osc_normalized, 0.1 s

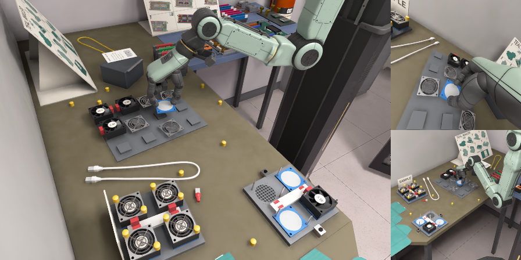R 527 -181 71, 1 0 -100, 92 -38 1, 23, tips 20 27 149, 20 83 150, 8 54 76, -13 51 68. Base. Camera 889 398 594, -48 -55 -69, -79 61 5

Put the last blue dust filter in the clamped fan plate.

[-0.013, 0.148, 0.015, 0.011, 0.000, 0.024, 0.87, 0.000, 0.000, 0.000, 0.000, 0.000, 0.000, 0.000, 0.000, 0.000, 0.000, 0.000, 0.000, 0.000, 0.000, 0.000]
